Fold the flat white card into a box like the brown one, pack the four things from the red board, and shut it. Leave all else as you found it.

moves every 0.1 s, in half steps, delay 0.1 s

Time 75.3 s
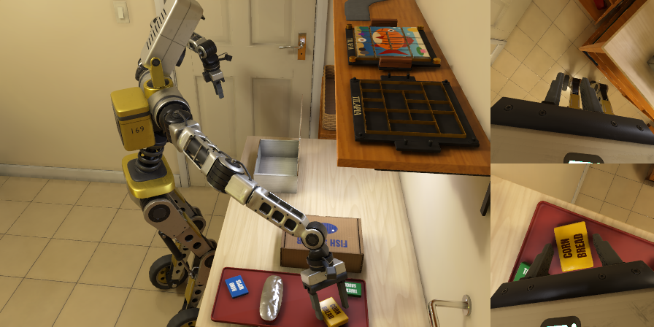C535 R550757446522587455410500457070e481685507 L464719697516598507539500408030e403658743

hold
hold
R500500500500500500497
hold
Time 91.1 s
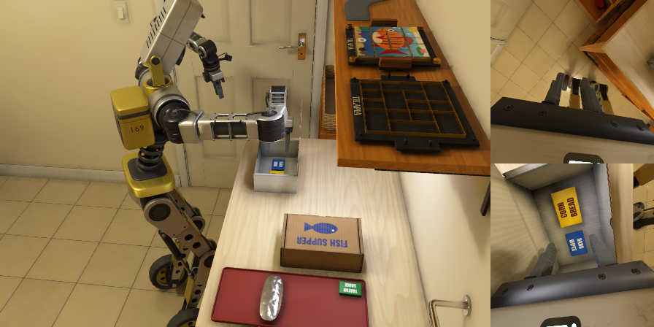C535 R521736611499599484401502517059e513673552 L464719698516598507539500408030e403658743

R494500372505520491500
R492504370505520493500
R492502370505520493500
R494500370505520493500
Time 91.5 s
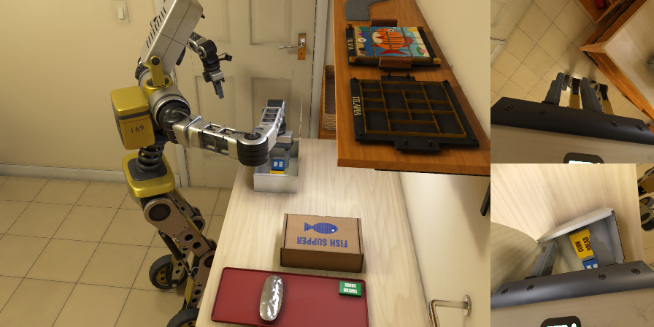C535 R520735584503599489405506531059e500675524 L464719697516598507539500408030e403658743

R496502369505520491500
R500502369507522491500
R504502370507526491500
R521502374509534489500e394528460
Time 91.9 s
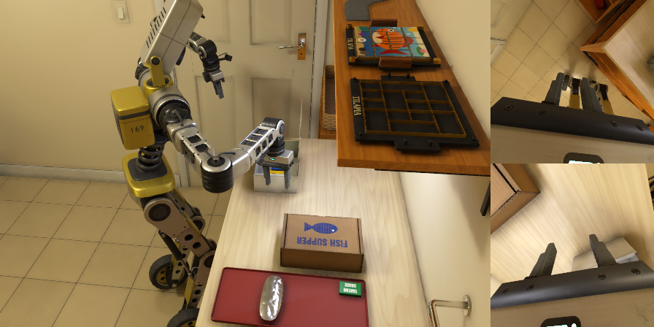C535 R519735559507599493410510543059e475681503 L464719697516598507539500408030e403658743

R536502378510540484500e412530474
R550502382512544482500
R561502383513548480500
R565500382513550480500
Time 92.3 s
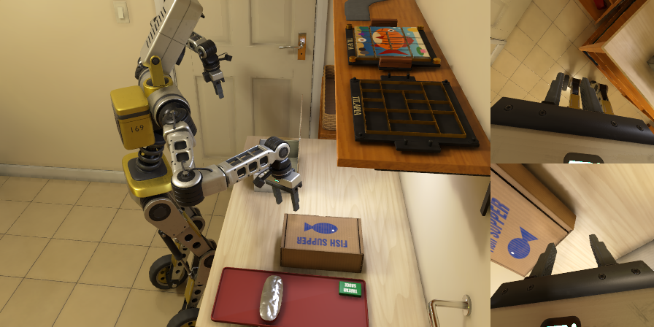C535 R528736530518598498431514571059e455686497 L464719697516598507539500408030e403657743

R567500382513552480500e486508498
R567500382513552480500e498508500
R567500382515552480500e510508503
R569498382515550478500
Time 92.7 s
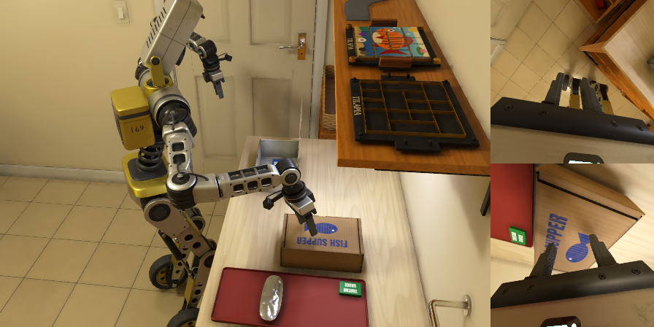C535 R541736504532595499465513593059e452688496 L464719697516598507539500408030e403658743

R569498382513550478500
R569498382513552480500
R568504390513550480500
R568524420510536484500
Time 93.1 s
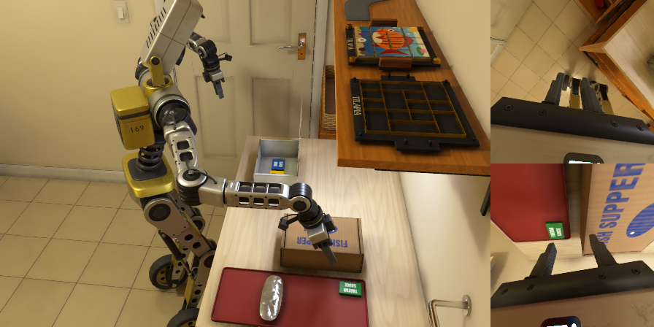C535 R555736478544590495503504600059e459686497 L464719697516598507539500408030e403658743

R566546451505520491500
R553540473501510494500
R529518488
R510504499500502498500
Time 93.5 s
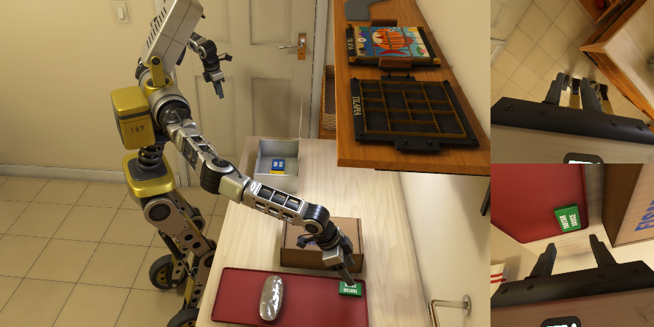C535 R566744467549587492517500599059e475682503 L464719697516598507539500408030e403658743

hold
R503500504
hold
hold
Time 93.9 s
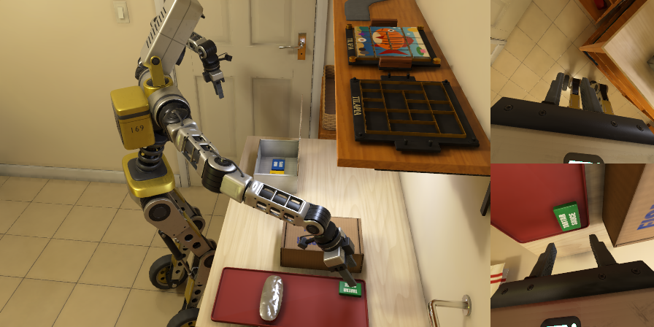C535 R567744467549587492518499598059e476682504 L464719697516598507539500408030e403658743

R502524500500500500492
R504548499
R504556499498498500500
R504548499
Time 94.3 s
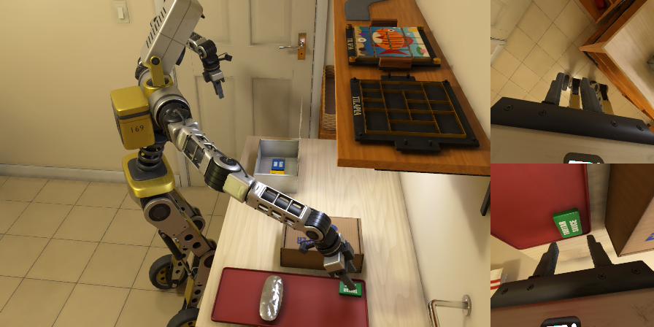C535 R567750467549587492518500598051e479682505 L464719697516598507539500408030e403658743

R502540500
R502532500
R500518500
hold
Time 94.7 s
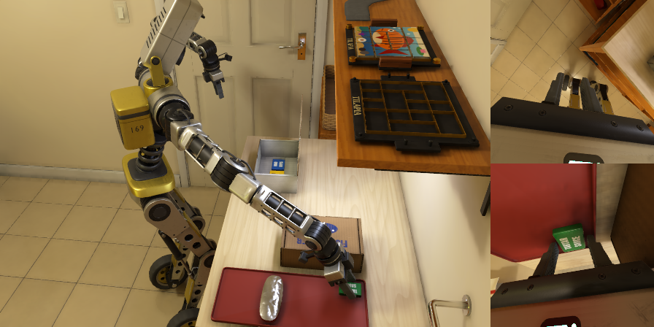C535 R568758467549586491517500599051e483685508 L464719697516598507539500408030e403658743

hold
hold
R500500500500500500497
hold
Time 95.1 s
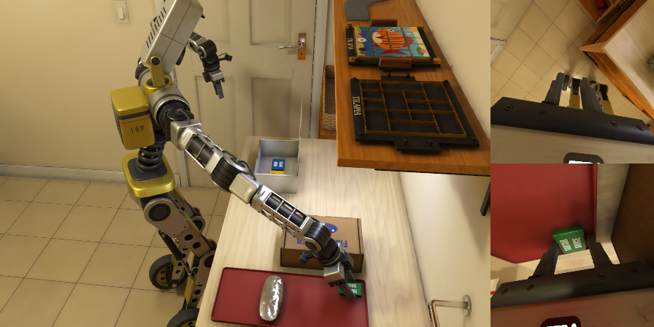C535 R567758467549586491517500599051e483685508 L464719697516598507539500408030e403658743

R500500500500500500497
hold
R500500500500500502497
hold
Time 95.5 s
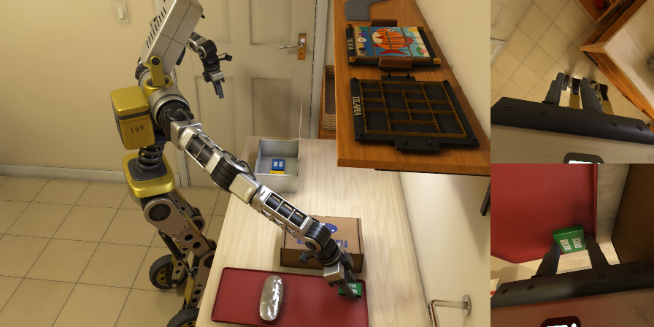C535 R567758467549587491517500599044e483685508 L464719697516598507539500408030e403658743

R500500500500500500497
hold
hold
hold
R496466501
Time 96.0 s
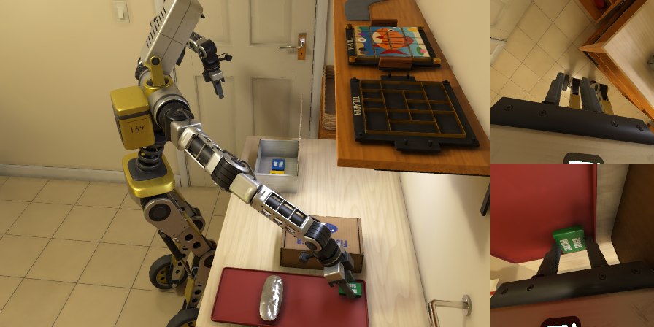C535 R567758467549587491517500599043e483685509 L464719697516598507539500408030e403658743

R488430504
R475406506502498500500
R466406515502494500500
R454432545500482500500
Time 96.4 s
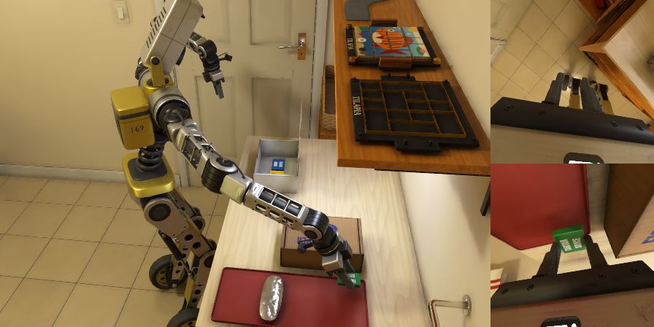C535 R565746468549587492516499599043e474682503 L464719697516598507539500408030e403658743

R442460581498466500500e409514468
R436482606498452500500e412514478
R433496618500446500500e425516486
R434502624502444500500e432512491
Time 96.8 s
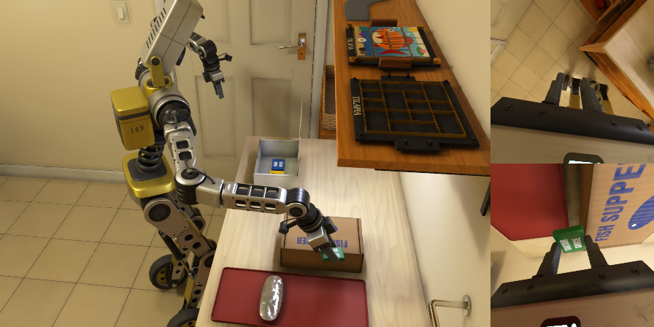C535 R553735483550587502495501600043e455686497 L464719697516598507539500408030e403658743

R433504626500444502500e445510495
R431504627500444502500e453512498
R432502624502444502500e460506500
R430504623502444502500e468506500
